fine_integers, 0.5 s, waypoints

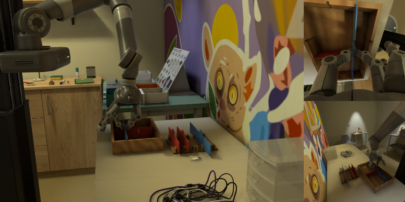R 421 -27 79, -12 0 -99, -98 -17 11, 0, tips 0 -11 175, 30 95 176, 0 9 177, -30 99 175. Camera 562 -1250 482, -2 97 -24, 100 2 -2
42056,-2742,7874,23458,-19718,-1387,0,0,-1065,17453,3034,9472,17609,0,949,17715,-3034,9925,17493

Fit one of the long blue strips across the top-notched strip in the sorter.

42056,-2740,7274,23466,-19711,-1375,0,0,-957,17448,3034,9436,17625,0,854,17710,-3034,9913,17501
